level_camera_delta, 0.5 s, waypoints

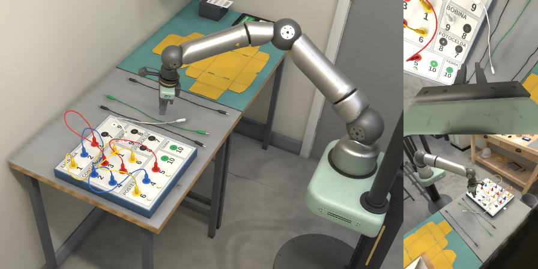R -74 1137 1393, -15 99 5, -6 -6 100, 20. Camera 1284, 4 67 74, 100 -6 0

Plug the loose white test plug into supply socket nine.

R537531583516473449500
